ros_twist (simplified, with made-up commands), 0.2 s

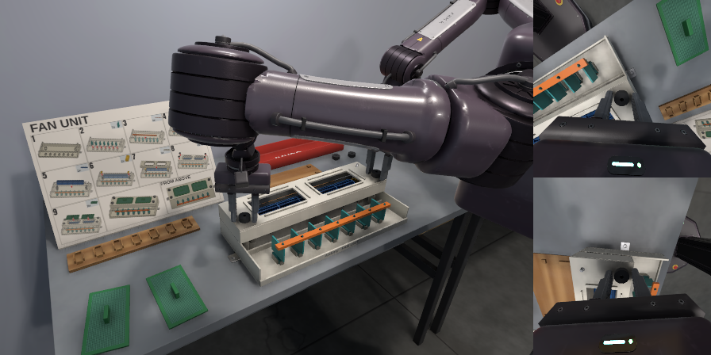R 398 -116 98, 0 1 -100, -100 0 0, 34. L 471 274 98, 0 0 -100, 69 73 0, 34. Base. Camera -39 653 569, 65 -56 -51, -65 -76 1

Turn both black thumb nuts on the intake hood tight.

right_twist: {linear: {x: -0.005, y: -0.001, z: -0.004}, angular: {x: 0.01, y: -0.02, z: 2.06}}
right_gripper: {position: 0.034}
left_twist: {linear: {x: -0.002, y: -0.002, z: -0.004}, angular: {x: 0.00, y: 0.00, z: 2.10}}
left_gripper: {position: 0.034}
cmd_vel: {linear: {x: 0.000, y: 0.000}, angular: {z: 0.00}}
